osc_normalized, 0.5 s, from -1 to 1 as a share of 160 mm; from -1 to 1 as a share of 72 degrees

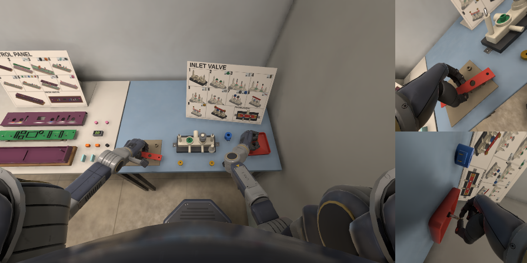R 453 -301 53, 16 -90 -41, 98 18 0, 0, tips 18 35 106, 20 54 108, 6 44 68, -10 41 61, -21 40 55. L 386 261 45, 0 -1 -100, -98 19 0, 22, tips 15 -26 124, 24 -63 125, 5 -63 125, -10 -43 56, -22 -42 51. Base. Head 0 62. Camera 97 1 818, 47 0 -88, 0 -100 0

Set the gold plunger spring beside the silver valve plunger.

[0.000, 0.000, 0.000, 0.000, 0.000, 0.000, 0.79, -0.001, -0.028, -0.004, -0.006, 0.053, 0.000, 0.000, -0.001, 0.030, 0.001, -0.007, 0.019, -0.002, 0.000, 0.012, 0.000, 0.000, 0.000, 0.000, 0.000, 0.000, 0.84, -0.007, 0.000, 0.000, 0.000, 0.000, 0.000, 0.000, 0.000, 0.000, 0.000, 0.000, 0.000, 0.000, 0.000, 0.000, 0.000, 0.000, 0.000, 0.000, 0.000]
